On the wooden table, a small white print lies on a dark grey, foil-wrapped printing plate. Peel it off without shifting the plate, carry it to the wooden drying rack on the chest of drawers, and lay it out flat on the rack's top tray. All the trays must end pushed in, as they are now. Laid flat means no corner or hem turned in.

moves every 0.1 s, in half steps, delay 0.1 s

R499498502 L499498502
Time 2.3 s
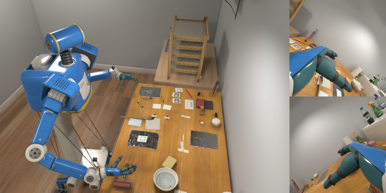C539 R472782448568505573572483433096t515488623i521606624m504606625e351747441 L468757611520503402402503480096t515512623i521394624m504394625e354765638

Lm500502500
Li498500500m500519499
Li496500500m500544485
Li495500500m501556462
Li496500500m502543456
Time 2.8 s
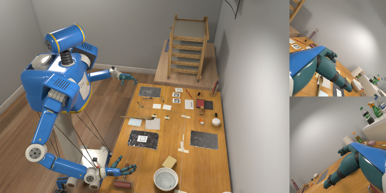C539 R472782448568505573572483433096t515488623i521606624m504606625e351747441 L468757611520504402402503480087t515512623i519395624m504425619e354765638

Lm502520467
hold
Lm501502493
Lt500499501i500502501m500500495
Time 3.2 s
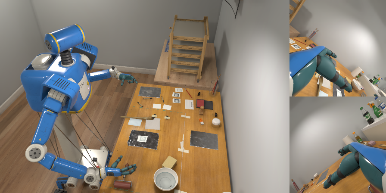C539 R472782448568505573572483433096t515488623i521606624m504606625e351747441 L468757611520504402402503480072t515512623i516395624m506456579e354765638

L502500494503502497500t500489502i500516500
L504504483508506491500t500488502
L510512461517516480500t500486501
L518520436527526468500i500506493
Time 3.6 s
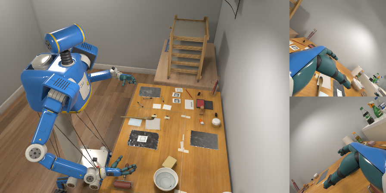C539 R472782448568505573572483433096t515488623i521606624m504606625e351747441 L468758609518506402402507482055t515503625i516410624m506456574e355766638

L524526417537532460500i500505492
L525528413539532457500t500499497i500504492
L525528413539534457500t500495493i499502495
L525528413539534457500t500496492
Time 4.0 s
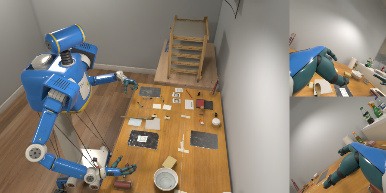C539 R472782448568505573572483433096t515488623i521606624m504606625e351747441 L472764593502527404406533507044t515496624i516416616m506456574e366770638

R499496502 L523530412539534457500t500496493
L521532412539532457500t499497496i500501500
L522532413539532457500t500496500i501505499m500500499
L521534415539534457500t499499498i501500500m500501500
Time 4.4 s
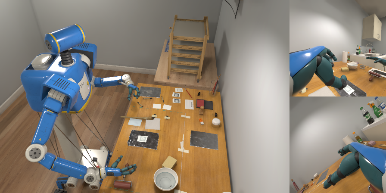C539 R472782448568505573572483433096t515488623i521606624m504606625e351747441 L477772576493552415423552538038t515490616i515417614m506456574e382773638

L522536413541534456500t500499500i500502500m500501500
L521538415541534456500t500501497i500497500m500500501
L521538415539532457500
L520542416539532457500i500498500
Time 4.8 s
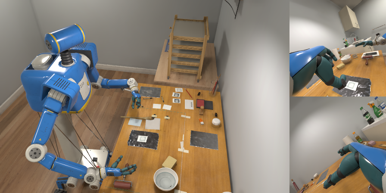C539 R472782448568505573572483433096t515488623i521606624m504606625e351747441 L481780560493575434451556567036t515489615i515418614m506457574e398773637

L520544419538532456500
L520548422538534456500
L519552426539534457500
L519558429539532457500
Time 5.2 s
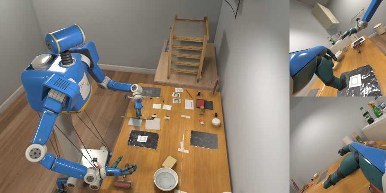C539 R472782448568505573572483433096t515488623i521606624m504606625e351747441 L486790545505589456484545588038t515489614i515417614m506456575e413771632

L520564438539532457500
L520570443538532456500
L517562459529526467500
L511546475516514482500
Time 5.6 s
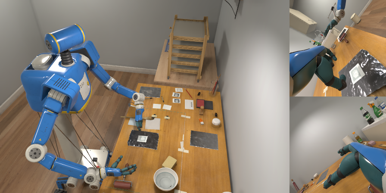C539 R472782448568505573572483433096t515488623i521606624m504606625e351747441 L491804533524594477514520597038t515489614i515417614m506456575e426768625

L505524491
L501508498
hold
hold
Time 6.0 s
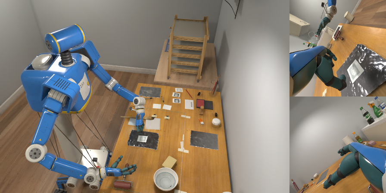C539 R472782448568505573572483433096t515488623i521606624m504606625e351747441 L493809531527594480518515597038t515489614i515417614m506456575e429767621

hold
hold
L497496503
L496494505
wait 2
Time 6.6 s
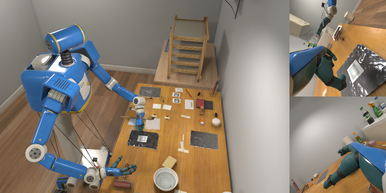C539 R472782448568505573572483433096t515488623i521606624m504606625e351747441 L493809531527594480518515597038t515489614i515417614m506456575e429767622

hold
L500510500505500507500
L500524497509498513500
L501542496516498522500
L501554496520498528500
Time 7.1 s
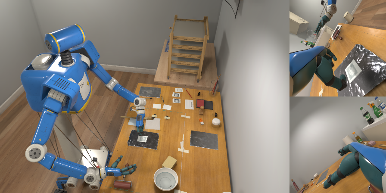C539 R472782448568505573572483433096t515488623i521606624m504606625e351747441 L493812531522596484516513598038t515489614i515417614m506456575e431766620

L501556496522498530500e549472458
L503550497520498525500e547470458
L502534501514500517500
L499520502508500512500
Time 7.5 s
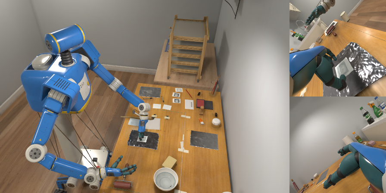C539 R472782448568505573572483433096t515488623i521606624m504606625e351747441 L493823531504600498514502599038t515489614i515417614m506456575e439762613

L497508503
L499500502
L499498502500500500500
hold
hold
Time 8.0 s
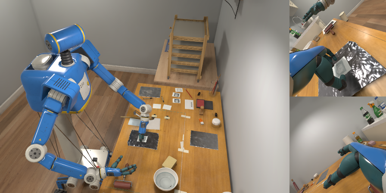C539 R472782448568505573572483433096t515488623i521606624m504606625e351747441 L492825531500600500514500599038t515489614i515417614m506456575e441760609

L499500502
L500508500501500498500
L500512500
L500510500
L499506502
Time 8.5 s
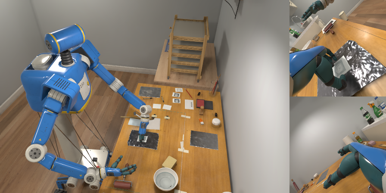C539 R472782448568505573572483433096t515488623i521606624m504606625e351747441 L493827531500600501514499599038t515489614i515417614m506456575e441760608

L500506503
L500508503502500501500
L500510503
hold
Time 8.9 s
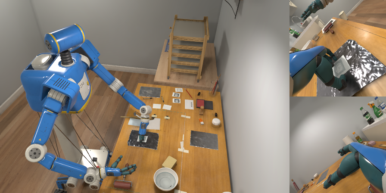C539 R472782448568505573572483433096t515488623i521606624m504606625e351747441 L493827530500600501514499599038t515490613i516417614m506456575e441760607

L499512504
Li499499501
Lt500499500
hold
L499512504
Li499499502
Lt500495496i500505495
L499514504t502488493i502511494
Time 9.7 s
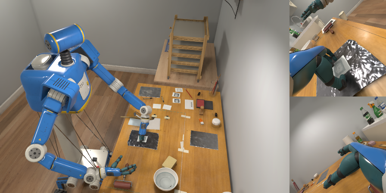C539 R472782448568505573572483433096t515488623i521606624m504606625e351747441 L493827530500600500515500599037t515489613i515418614m506456575e441760607

L500516506t502488494i502511495
L497512503i501508498
L498510506t500498499i500501500m500500499
L498510506t500496499i500503499m500500497
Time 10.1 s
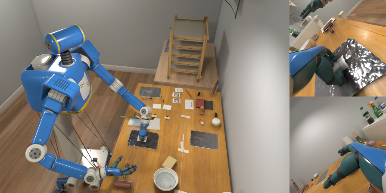C539 R472782448568505573572483433096t515488623i521606624m504606625e351747441 L493829530500600501514499599019t517477606i517429607m506456575e441760606

L498512506t500493498i501506498
L498512506t500491498i501508498m500500497
L499512504t501492499i501507499m500500497
Lt501494500i500505500m500500497
